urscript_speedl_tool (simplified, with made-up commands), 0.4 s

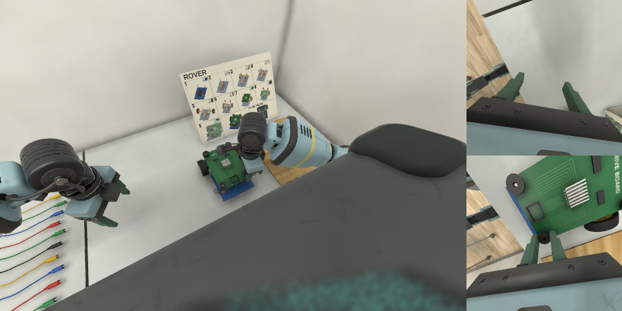R 50 528 313, 1 100 0, -27 0 96, 23. L -309 460 166, 0 100 1, 1 -1 100, 78. Base. Camera 1371, 0 81 59, 100 0 0

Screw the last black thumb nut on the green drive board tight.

right: speedl(in_tool([-0.001, -0.003, 0.000, 0.00, 0.01, -1.85]), a=5)
right: rq_move(179)
left: speedl(in_tool([0.000, 0.000, 0.000, 0.00, 0.00, 0.00]), a=5)
left: rq_move(75)
set_base([0.000, 0.000, 0.000])
